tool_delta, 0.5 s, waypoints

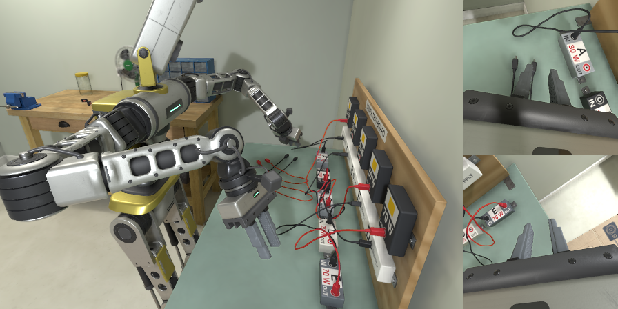R 59 391 403, 39 88 -27, -57 0 -82, 27. L 264 524 1156, 46 74 50, 73 0 -68, 27. Base. Camera 1474, -1 44 90, 100 3 0

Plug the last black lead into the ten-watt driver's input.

R500500500 L479495523509499490500
